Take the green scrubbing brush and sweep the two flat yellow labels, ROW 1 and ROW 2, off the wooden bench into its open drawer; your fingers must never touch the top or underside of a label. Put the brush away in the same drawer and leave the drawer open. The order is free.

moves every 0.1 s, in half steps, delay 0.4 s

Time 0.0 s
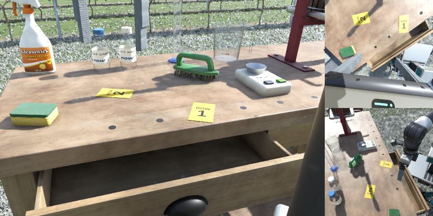C528 R477533389500600500588500452128e538459326

hold
R508502511502496500500
R521506525504488501495
R541510550509478503500
R557512571511468504497
R570514587513460504500
R576518596515456504497
R578518600517454503500
R581520602517454503497
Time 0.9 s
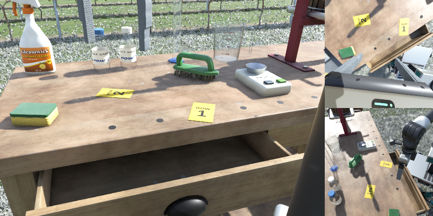C528 R481534393499600503591502458120e541459327

R583518601517454505500
R581518602517454505496
R580518600517454505500
R578518600517454503497
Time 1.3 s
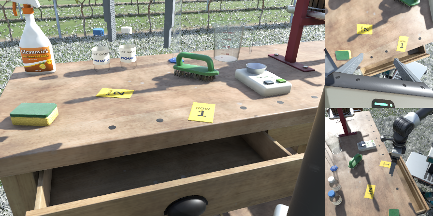C528 R493537408495599510598506482114e547458331

R580518600517456503500
R580518600517456505497
R580518600517454505500
R580518600517454505497
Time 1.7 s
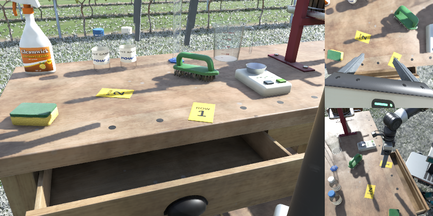C528 R505540425489598517599510508107e554460336

R578518600517454505500
R578518598517454503497
R575520594517454503500
R571522591517454505496
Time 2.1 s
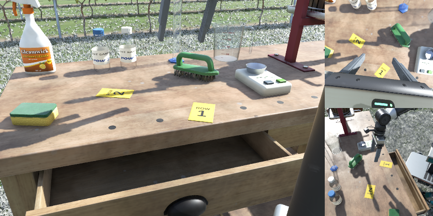C528 R518543440482596522594510533101e562464344

R560528585517454505500
R548534575517454505497
R529540564517456505500
R515544552515458505500
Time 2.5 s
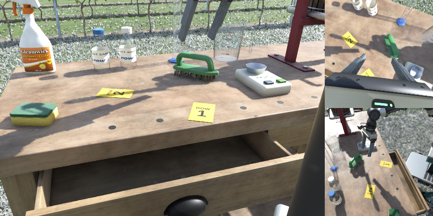C528 R531546456474593524582508557093e571474355

R505542540513464504500
R497536527511470502500
R495524517508480501500
R497514509
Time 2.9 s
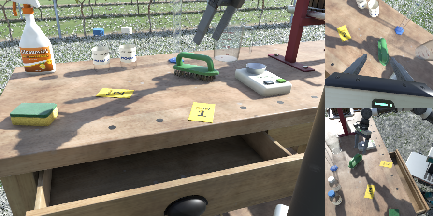C528 R538551468465590525565504576091e577487364

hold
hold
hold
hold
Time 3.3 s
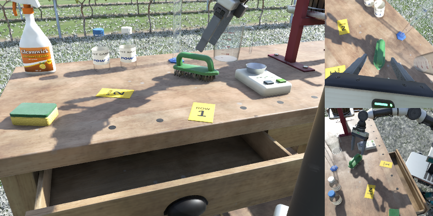C528 R538557472460589523551500586091e577495368

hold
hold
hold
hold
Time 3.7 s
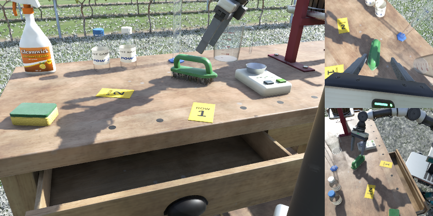C528 R538557472460588524551500586091e577495368

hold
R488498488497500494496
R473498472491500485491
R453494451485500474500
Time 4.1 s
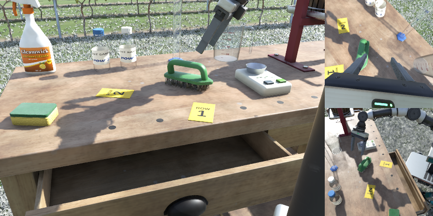C528 R538557472460588524551500586091e577494368

R440496437480500465493
R435502428477500461500
R435512428477500461493
R448538448483500471500
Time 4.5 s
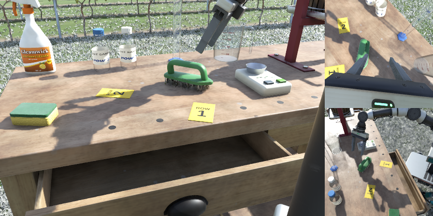C528 R536557470463591521551500586082e573493368

R463562472489500482496
R480572491
R488566500
R492544501
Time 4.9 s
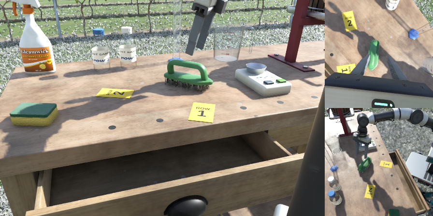C528 R525558459482598510551500586068e559494367

hold
hold
hold
hold
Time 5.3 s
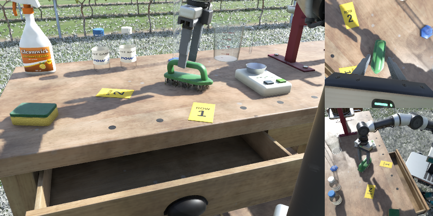C528 R522568457488599507551500586064e556498369

R500500500500500500460
R500500500500500500460
R500500500500500500460
R500500500500500500468
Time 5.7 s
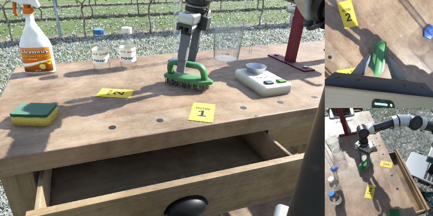C528 R521570457488599507551500586064e556499369

hold
hold
R494492499502500500500
R480476499506496497500
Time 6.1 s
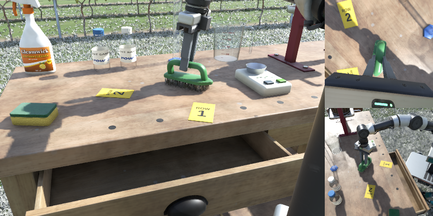C528 R521570457488599507551501586025e556499369

R455460496511490496500
R426452493517482493500
R401458489521476492500
R382472488525472490500
R372484488529470489500
R366492487530468489500
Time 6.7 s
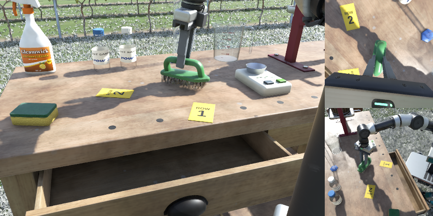C528 R516565457489599511547495588025e553495366

R363494485530468489500
R363496485529468489500
R373504492527470491500
R388520499525474492500
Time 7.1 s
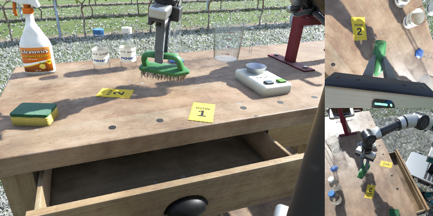C528 R496562455493597524531480593025e543491361

R418536504519480495500
R450544507
R481538505
R494524503
